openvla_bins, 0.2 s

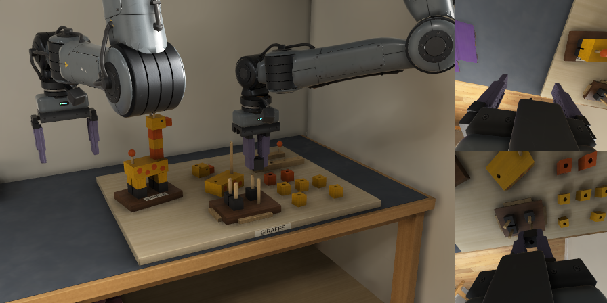R 65 23 1115, 2 94 33, 91 -16 38, 24. L -329 0 1009, 2 95 33, 90 -16 41, 94. Base. Camera 522, -2 -95 -33

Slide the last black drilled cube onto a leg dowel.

130 131 125 128 128 128 41 128 128 128 128 128 128 255 128 128 128
